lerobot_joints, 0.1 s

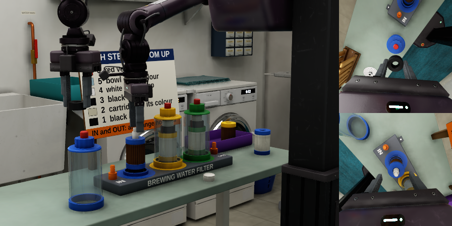R joints 81 -11 -111 70 -69 -1 110, 408 114 950, -1 -1 -100, 89 -46 -1, 76. L joints 101 85 -115 125 -78 -7 66, 338 352 1047, 0 0 -100, -89 -46 0, 42. Torso joints 891. Base. Camera -693 1011 1218, 72 -67 -16, -68 -73 0
{"right_j1.pos": 81.0, "right_j2.pos": -10.9, "right_j3.pos": -111.1, "right_j4.pos": 70.0, "right_j5.pos": -69.1, "right_j6.pos": -1.5, "right_j7.pos": 109.6, "right_grip.pos": 69, "left_j1.pos": 101.4, "left_j2.pos": 85.3, "left_j3.pos": -114.9, "left_j4.pos": 125.3, "left_j5.pos": -78.1, "left_j6.pos": -7.1, "left_j7.pos": 66.4, "left_grip.pos": 38, "t1.pos": 891.0, "forward.pos": 0.0, "left.pos": 0.0, "turn_left.pos": 0.0}

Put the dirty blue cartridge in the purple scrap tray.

{"right_j1.pos": 77.2, "right_j2.pos": -12.9, "right_j3.pos": -113.8, "right_j4.pos": 64.4, "right_j5.pos": -66.0, "right_j6.pos": -2.5, "right_j7.pos": 106.8, "right_grip.pos": 69, "left_j1.pos": 101.4, "left_j2.pos": 85.3, "left_j3.pos": -114.9, "left_j4.pos": 125.4, "left_j5.pos": -78.1, "left_j6.pos": -7.2, "left_j7.pos": 66.5, "left_grip.pos": 29, "t1.pos": 891.1, "forward.pos": 0.2, "left.pos": 0.1, "turn_left.pos": 0.0}
